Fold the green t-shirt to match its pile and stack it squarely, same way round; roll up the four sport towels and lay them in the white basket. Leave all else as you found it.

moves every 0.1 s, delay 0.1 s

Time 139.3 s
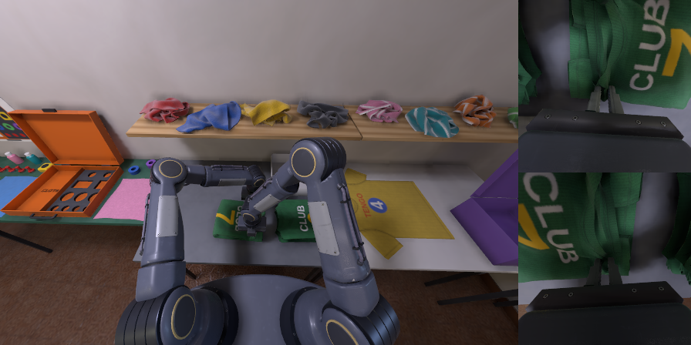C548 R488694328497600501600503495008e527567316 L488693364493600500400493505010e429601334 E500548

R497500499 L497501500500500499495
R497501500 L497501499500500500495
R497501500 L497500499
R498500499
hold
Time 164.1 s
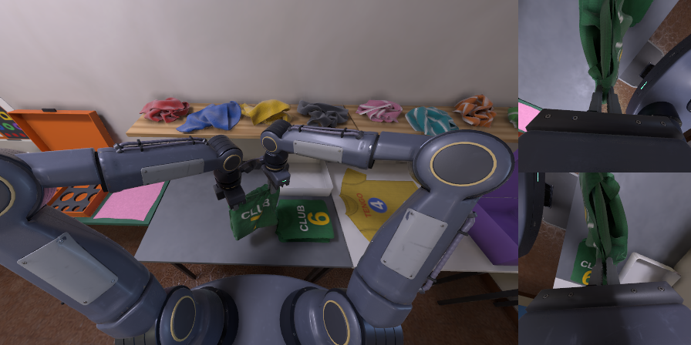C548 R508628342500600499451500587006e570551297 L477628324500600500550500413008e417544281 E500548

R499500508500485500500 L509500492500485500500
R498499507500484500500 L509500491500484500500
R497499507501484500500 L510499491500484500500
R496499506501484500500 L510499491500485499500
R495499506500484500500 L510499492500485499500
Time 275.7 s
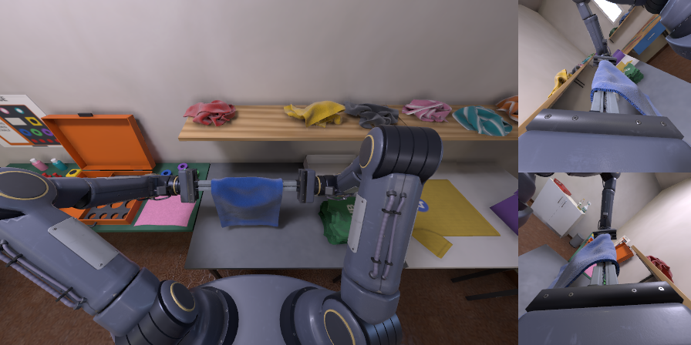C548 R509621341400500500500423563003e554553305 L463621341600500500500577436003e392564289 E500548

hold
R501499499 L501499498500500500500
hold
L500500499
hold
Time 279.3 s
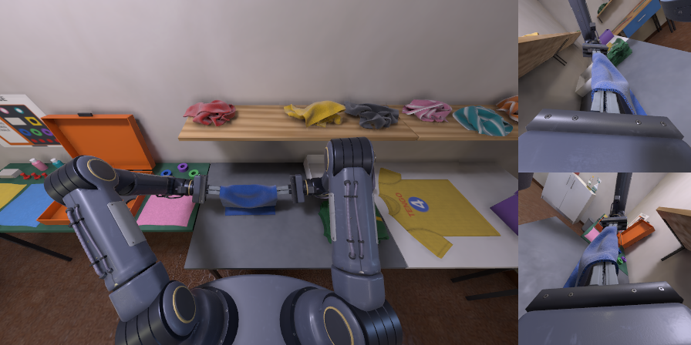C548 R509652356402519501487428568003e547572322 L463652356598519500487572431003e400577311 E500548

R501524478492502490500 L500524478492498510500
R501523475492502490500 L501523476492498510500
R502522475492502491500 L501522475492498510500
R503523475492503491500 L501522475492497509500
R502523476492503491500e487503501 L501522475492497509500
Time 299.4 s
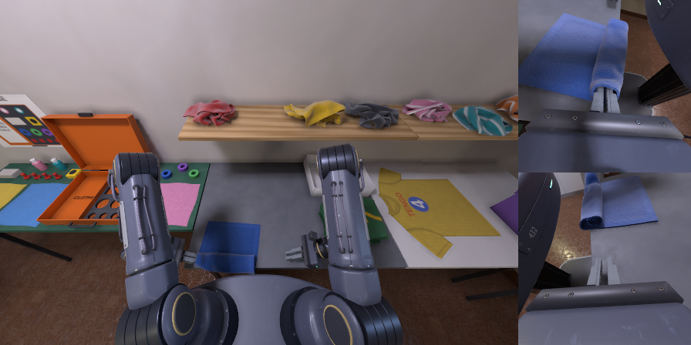C548 R524688303421561500506509599009e547582328 L438691301578562499506492400004e418585325 E500548

hold
hold
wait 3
R494498503501500499505
R487496506501500499512
R480495510502499499500
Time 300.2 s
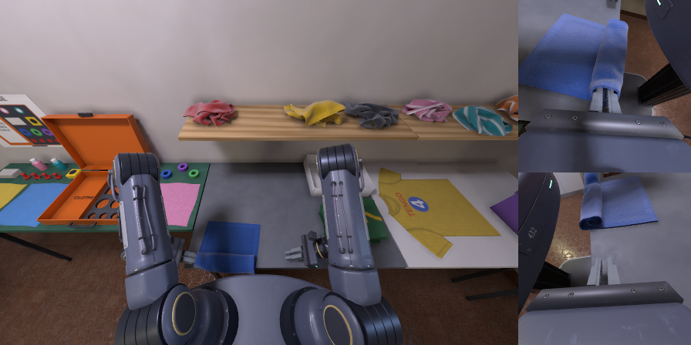C548 R523688304421561500506508599009e546581328 L438691301579562499506492401007e418585325 E500548

R476495512502499498520
R477496511502499498500
R480498508e514484492
R483499507501499499507e560483491
R488497508502499499500e580488488
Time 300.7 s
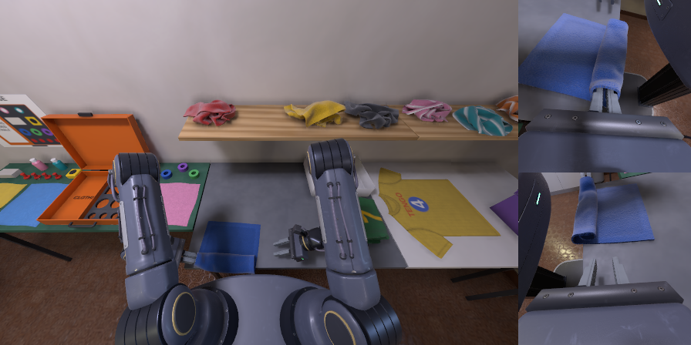C548 R510686310423564500505505600035e550572322 L438691301579562499506492401007e418585325 E500548

R495497506503500499500e553495490
Re518499496
hold
hold
R501500500500500500519
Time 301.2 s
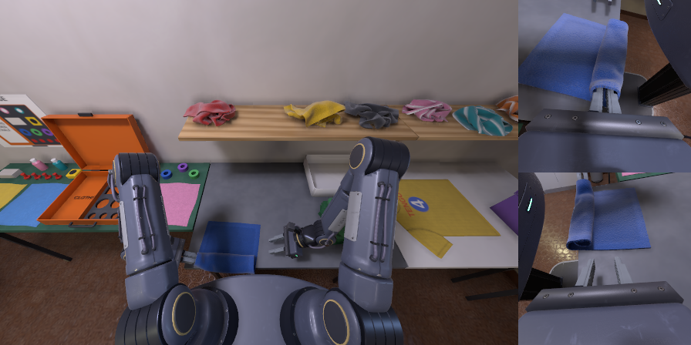C548 R507686312424564502505503600036e563571320 L438691301579562499506492401007e418585325 E500548

hold
R500500499
hold
R500501499
hold
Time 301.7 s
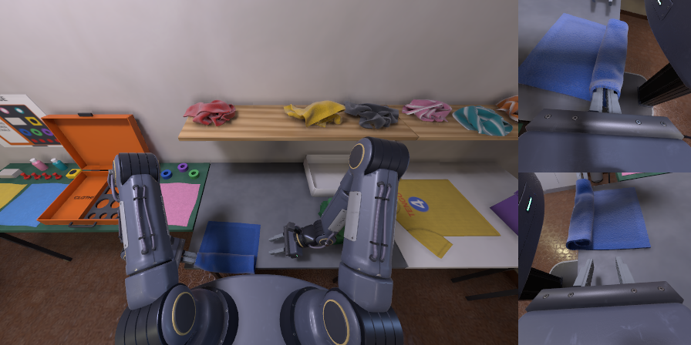C548 R508686312424565502504503600048e563571320 L438691301579562499506492401007e418585325 E500548

R500501499
R500501499
R501501499
R501501499
hold
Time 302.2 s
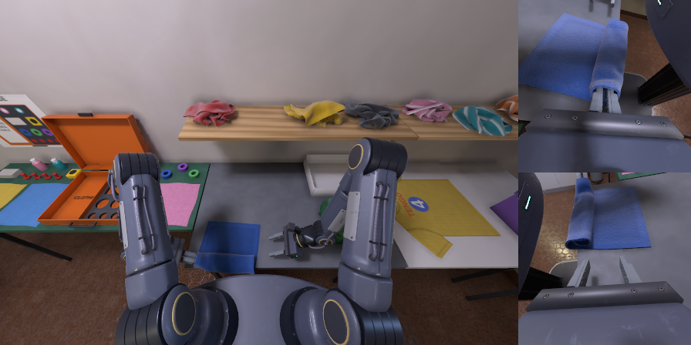C548 R508687312424565502504503600055e563572321 L438691301579562499506492401007e418585325 E500548

hold
R497499501503498500494
R492498503506496500483
R487497504509494500500
R483497505512492500471
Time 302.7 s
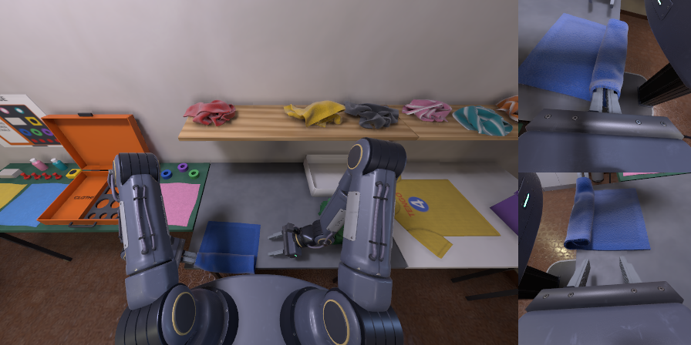C548 R506687313424564502502499600055e562572321 L438691301579562499506492401007e418585325 E500548

R480498505513491499500
R478499505514491499484
R475500504512492499500
R473502504509494499494
R470507503507495498500
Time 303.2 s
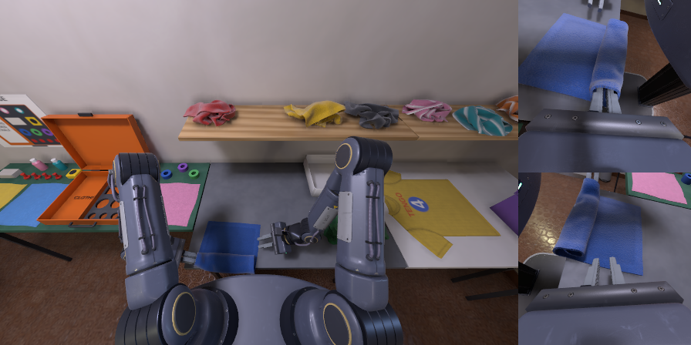C548 R493686316424565505485475595013e551572322 L438691301579562499506492401007e418585325 E500548

R471511502505496497500e466508505
R480513500503497498500e473511506
R491512499e485512506
R499507500501500500500e494508504
R501502499501500500503
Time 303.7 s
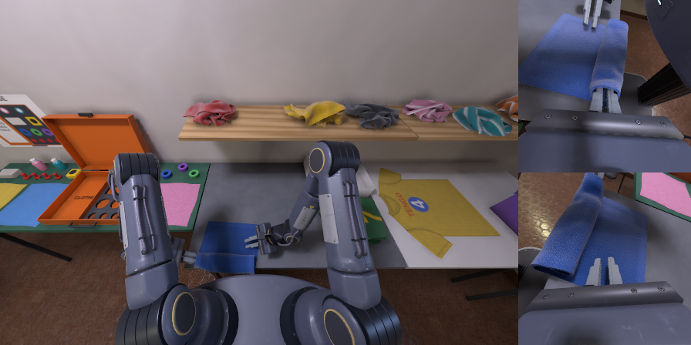C548 R483692317426567505479469593012e541576325 L438691301579562499506492401007e418585325 E500548

hold
hold
hold
R501500499500500500503
R501501499500500500496
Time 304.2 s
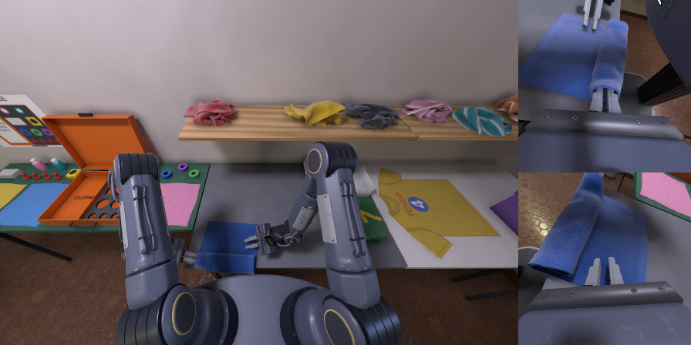C548 R483692317426567506479468592015e540577325 L438691301579562499506492401007e418586326 E500548

hold
hold
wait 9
R503500500
R507500500
R512500500
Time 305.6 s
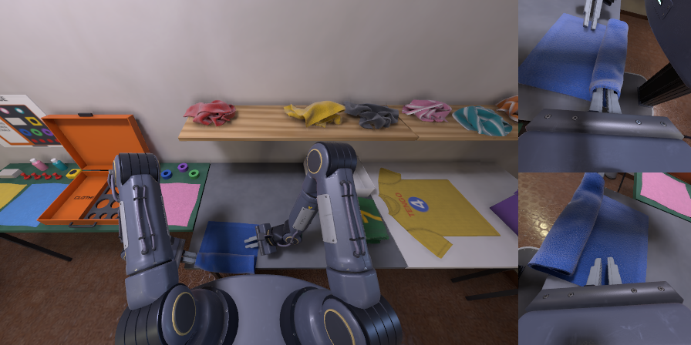C548 R483693317426566505478468592011e541577326 L438691301579562499506492401007e418585326 E500548

R517500500
R520501500
R520501499
R519500500
R519500502500500499500
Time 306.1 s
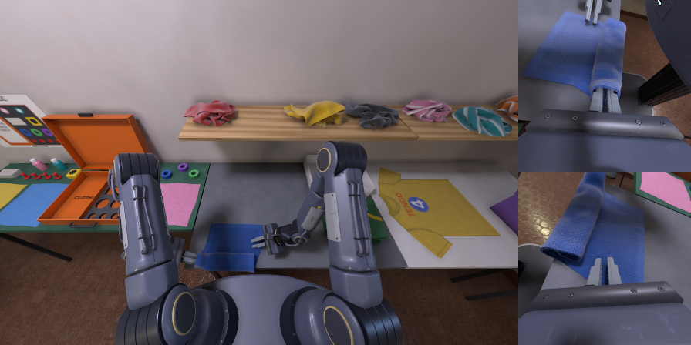C548 R492693318425566505479468592010e549577326 L438691301579562499506492400007e418585326 E500548

R519501505
R517501509
R516500512
R515501513
R514501514
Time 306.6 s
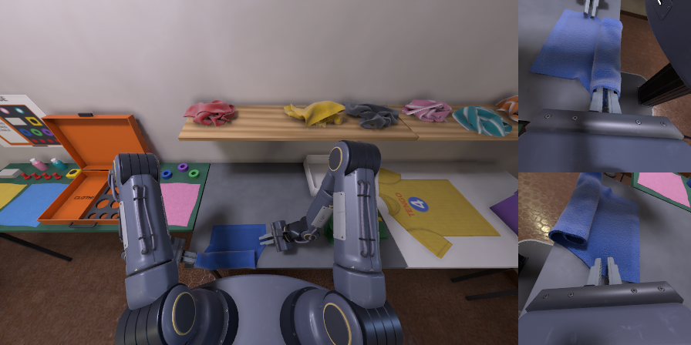C548 R500693322426567505478469592011e555576325 L438691301579562499506492400007e418586326 E500548

R512500515
R510501517
R509501518
R507500516
R505499512
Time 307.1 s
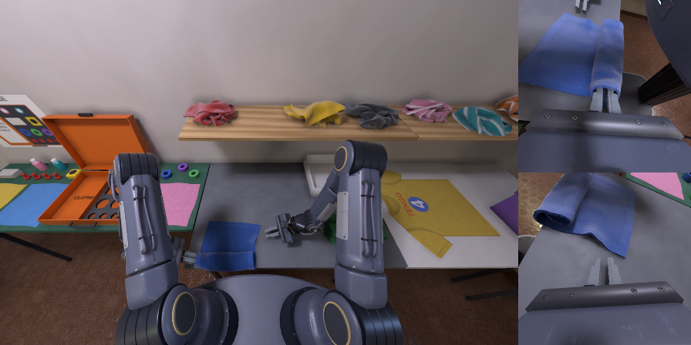C548 R505693330426567505478469592011e557576324 L438691301579562499506492401007e418585325 E500548

R502500507
R501500503
hold
hold
R500499499
